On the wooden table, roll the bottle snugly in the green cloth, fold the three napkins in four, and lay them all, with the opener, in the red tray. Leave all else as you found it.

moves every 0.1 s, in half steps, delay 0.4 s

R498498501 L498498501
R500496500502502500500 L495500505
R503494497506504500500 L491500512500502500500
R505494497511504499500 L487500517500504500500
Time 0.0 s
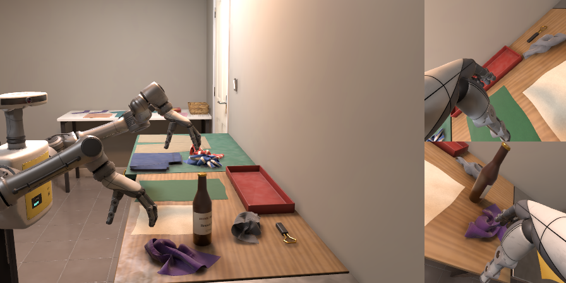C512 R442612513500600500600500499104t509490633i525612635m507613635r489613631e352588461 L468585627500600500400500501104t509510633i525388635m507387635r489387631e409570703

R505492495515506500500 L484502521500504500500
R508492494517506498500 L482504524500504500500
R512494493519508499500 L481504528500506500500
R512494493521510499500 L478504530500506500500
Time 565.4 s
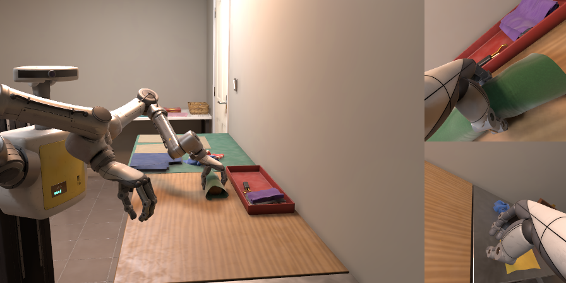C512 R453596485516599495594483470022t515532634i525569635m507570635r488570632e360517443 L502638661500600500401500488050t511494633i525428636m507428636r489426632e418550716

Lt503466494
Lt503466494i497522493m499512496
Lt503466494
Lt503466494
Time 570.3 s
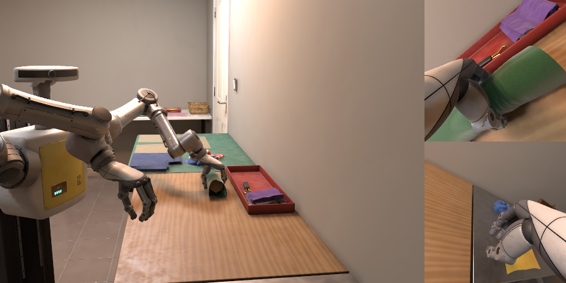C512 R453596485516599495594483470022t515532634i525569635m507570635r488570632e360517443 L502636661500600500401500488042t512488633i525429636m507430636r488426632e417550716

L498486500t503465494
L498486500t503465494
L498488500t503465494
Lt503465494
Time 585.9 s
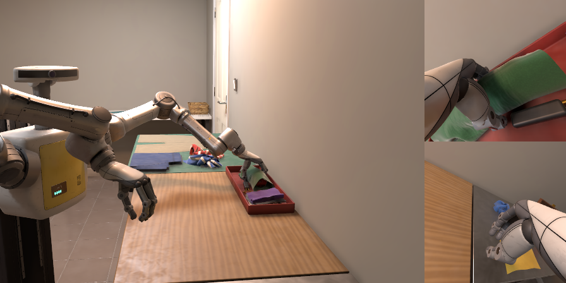C512 R453596485516599495594483470022t515532634i525569635m507570635r488570632e360517443 L547636683506600501403506478064t512489634i525409635m506409635r488408632e440553703

L495496497500500502500
L496498499m500501500
hold
Lr499500500
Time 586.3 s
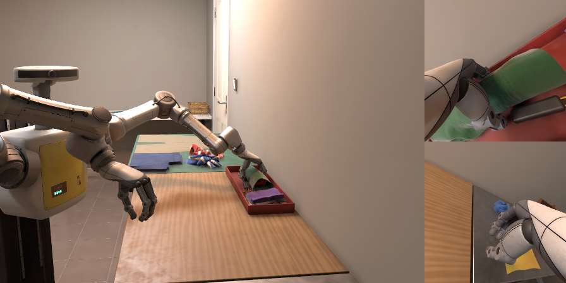C512 R453596485516599495594483470022t515532634i525569635m507570635r488570632e360517443 L546636683501600500402501478063t512489634i525409635m506409635r488409631e441552703

hold
Lt500502500i500499500m500499500r500497500
L496496499t499505500i500495501m500495500r500494500
L494496499t499508500i500492501m501490500r500491500
L494496499500498500500t498510500i500490500m500489500r500490500
Lt498511500i500490500m500490500r500490500
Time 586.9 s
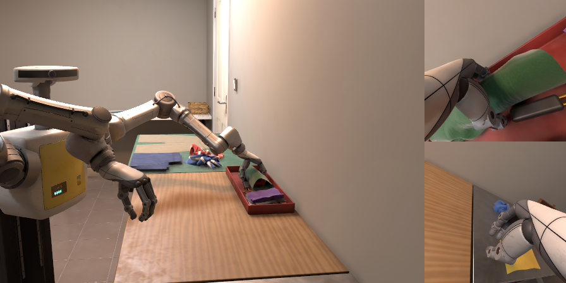C512 R453596485516599495594483470022t515532634i525569635m507570635r488570632e360517443 L545636683501600500402501478063t512488634i525409635m506409635r488410631e441552703

L496496499r500493500
L496494499
hold
L496496499i499500500
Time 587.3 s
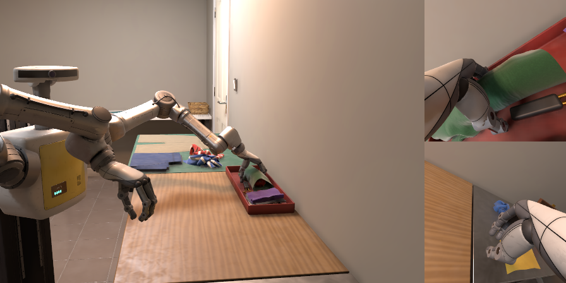C512 R453596485516599495594483470022t515532634i525569635m507570635r488570632e360517443 L545636683500600500403500477083t511498634i525399636m507398636r489399631e440552703

hold
L496496499
hold
L497492497i500501500
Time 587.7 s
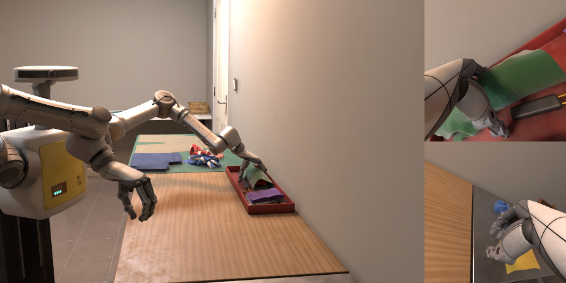C512 R453596485516599495594483470022t515532634i525569635m507570635r488570632e360517443 L544636683500600500403500477094t510504634i525394636m507394636r489393631e440552703

L497486497500500502500i500501499
L498478500
L498470500
L498466500
L496464499i500500501
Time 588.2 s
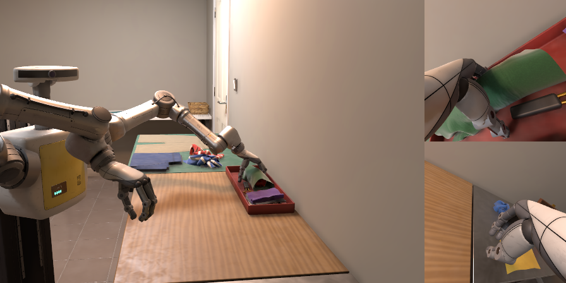C512 R453596485516599495594483470022t515532634i525569635m507570635r488570632e360517443 L544635683500600500403500477094t510504634i524393636m507394636r489393631e440552704

L496462499
L497460497
L497458497
L497456497502502500500
